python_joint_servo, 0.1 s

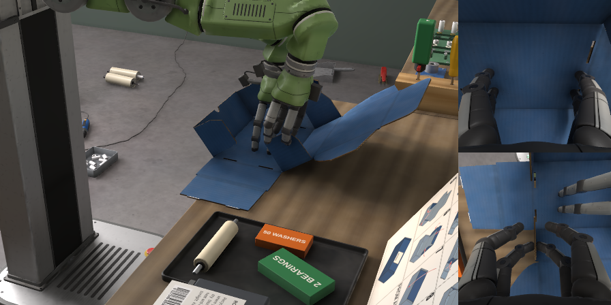R joints -9 35 40 15 47 -127 -34, 596 -104 836, -20 1 -98, 4 100 0, 33, tips 18 -25 146, 18 25 147, -18 8 143, -18 -6 143. L joints -19 5 54 32 36 -112 -37, 539 40 765, 1 0 -100, 5 100 0, 126, tips 18 74 146, 18 -74 147, -18 -74 147, -18 74 146. Torso joints 677. Base. Camera 933 -1233 1409, -33 82 -46, 93 38 1
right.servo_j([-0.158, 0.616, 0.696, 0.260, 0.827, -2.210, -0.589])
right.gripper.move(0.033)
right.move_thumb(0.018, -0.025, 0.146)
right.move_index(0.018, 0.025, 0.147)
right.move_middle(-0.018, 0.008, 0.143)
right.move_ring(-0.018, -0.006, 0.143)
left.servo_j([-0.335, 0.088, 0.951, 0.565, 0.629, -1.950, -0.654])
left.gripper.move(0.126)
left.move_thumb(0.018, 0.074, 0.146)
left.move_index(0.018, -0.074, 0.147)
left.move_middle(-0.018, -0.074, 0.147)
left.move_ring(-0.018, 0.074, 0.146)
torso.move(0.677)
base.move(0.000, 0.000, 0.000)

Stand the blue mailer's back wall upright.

right.servo_j([-0.158, 0.619, 0.692, 0.258, 0.827, -2.209, -0.590])
right.move_thumb(0.018, -0.024, 0.146)
right.move_index(0.018, 0.025, 0.146)
right.move_middle(-0.018, -0.005, 0.138)
right.move_ring(-0.018, 0.006, 0.137)
left.servo_j([-0.357, 0.119, 0.909, 0.540, 0.576, -1.933, -0.626])
left.gripper.move(0.118)
left.move_thumb(0.019, 0.073, 0.147)
left.move_index(0.018, -0.066, 0.150)
left.move_middle(-0.018, -0.071, 0.148)
left.move_ring(-0.018, 0.074, 0.147)
torso.move(0.676)
